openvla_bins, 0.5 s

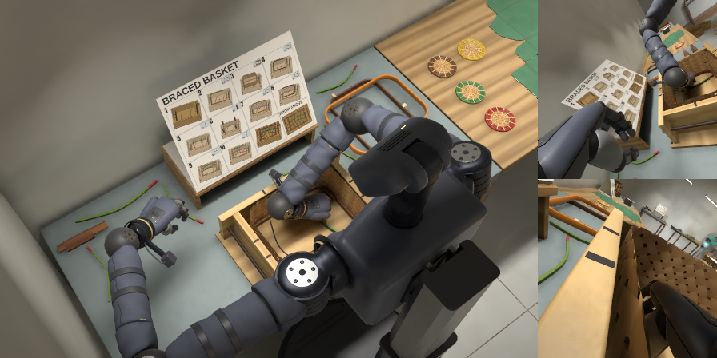R 137 94 1862, 7 36 93, 94 -33 6, 0, tips 18 35 104, 19 57 108, 6 44 64, -10 42 56, -21 38 55. L -224 106 1556, 15 26 95, -47 87 -17, 14, tips 15 -32 125, 24 -61 125, 6 -61 125, -10 -40 66, -22 -39 60. Base. Camera 2410, 0 -52 -86

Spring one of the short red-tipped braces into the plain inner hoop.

128 127 128 128 128 128 36 127 124 129 128 128 128 128 128 134 128 127 132 128 128 131 128 128 128 128 128 128 38 128 128 128 128 128 128 128 128 128 128 128 128 128 128 128 128 128 128
